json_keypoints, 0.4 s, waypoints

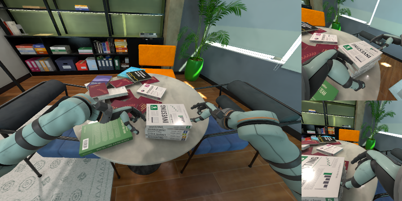R 597 -210 850, 36 57 -73, 91 -40 14, 35, tips 12 9 104, 13 76 106, 5 37 63. L 552 5 849, -39 -73 -56, -91 40 12, 39, tips 13 -3 104, 12 -72 106, 5 -37 62. Base. Head -4 15. Camera 297 -7 1160, 79 -7 -61, -7 -100 3
{"right": {"points": [553.7, -279.1, 938.5, 572.4, -199.4, 846.6, 621.9, -221.1, 854.1], "thumb": [12.3, 9.1, 104.3], "index": [12.9, 75.9, 105.7], "middle": [5.3, 36.7, 62.8]}, "left": {"points": [599.3, 93.1, 916.4, 525.5, 17.1, 852.9, 579.1, -6.3, 845.8], "thumb": [12.8, -3.0, 104.2], "index": [12.5, -72.1, 105.8], "middle": [5.4, -37.0, 62.1]}, "base": [0.0, 0.0, 0.000], "head": [-0.071, 0.260]}

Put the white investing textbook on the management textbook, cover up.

{"right": {"points": [550.7, -277.6, 932.7, 566.4, -196.1, 840.0, 625.1, -223.7, 848.9], "thumb": [12.7, -2.2, 103.5], "middle": [5.4, 36.7, 62.9]}, "left": {"points": [606.1, 90.8, 912.3, 527.6, 18.7, 849.1, 583.0, -7.7, 840.8], "thumb": [13.6, -2.7, 104.0], "index": [12.0, -79.2, 104.4], "middle": [5.4, -37.1, 62.3]}, "head": [-0.069, 0.261]}
